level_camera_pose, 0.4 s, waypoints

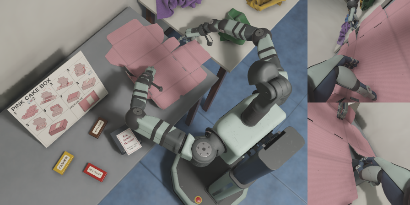R 224 1585 1027, -17 98 2, -98 -17 12, 0, tips 28 66 79, 25 94 101, 4 34 54, -8 32 49. L 19 1573 778, 1 100 5, -25 5 -97, 81, tips 12 10 103, 17 -89 104, 3 -88 106, -10 -90 102. Base. Camera 1585, 2 93 38, 100 -2 0
R556896507483598502402483512000t500500500i500500500m500500500r500500500 L505893444501600505475505403081t500500500i500500500m500500500r500500500 B500500500

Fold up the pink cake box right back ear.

R553896505483598502402483512000t499500500i500499501 L505899443501600502475502403072t504480504i500501500m499510501
